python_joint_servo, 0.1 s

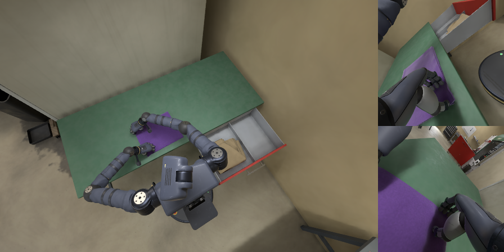R joints 64 -4 -74 41 87 -52 -57, 616 123 840, 12 2 -99, 6 100 3, 42, tips 15 19 124, 21 76 125, 5 76 125, -13 74 122, -28 76 110. L joints 64 53 -93 110 91 -41 -41, 411 117 840, 0 -2 -100, -4 100 -2, 41, tips 15 -20 124, 21 -76 125, 4 -76 125, -12 -74 122, -28 -75 110. Torso joints 721. Base. Camera -20 26 2183, 33 -20 -92, -50 -87 1
right.servo_j([1.125, -0.069, -1.285, 0.715, 1.520, -0.902, -0.993])
right.gripper.move(0.042)
right.move_thumb(0.015, 0.019, 0.124)
right.move_index(0.021, 0.076, 0.125)
right.move_middle(0.005, 0.076, 0.125)
right.move_ring(-0.013, 0.074, 0.122)
right.move_little(-0.028, 0.076, 0.110)
left.servo_j([1.125, 0.922, -1.630, 1.923, 1.595, -0.718, -0.709])
left.gripper.move(0.041)
left.move_thumb(0.015, -0.020, 0.124)
left.move_index(0.021, -0.076, 0.125)
left.move_middle(0.004, -0.076, 0.125)
left.move_ring(-0.012, -0.074, 0.122)
left.move_little(-0.028, -0.075, 0.110)
torso.move(0.721)
base.move(0.000, 0.000, 0.000)

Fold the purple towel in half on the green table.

right.servo_j([1.121, -0.065, -1.283, 0.715, 1.521, -0.902, -0.999])
right.gripper.move(0.012)
right.move_thumb(0.017, 0.041, 0.119)
right.move_index(0.021, 0.064, 0.123)
right.move_middle(0.005, 0.069, 0.124)
right.move_ring(-0.013, 0.070, 0.122)
right.move_little(-0.028, 0.073, 0.109)
left.servo_j([1.122, 0.914, -1.632, 1.916, 1.590, -0.717, -0.705])
left.gripper.move(0.012)
left.move_thumb(0.017, -0.042, 0.119)
left.move_index(0.021, -0.064, 0.123)
left.move_middle(0.004, -0.069, 0.123)
left.move_ring(-0.012, -0.071, 0.122)
left.move_little(-0.028, -0.072, 0.110)
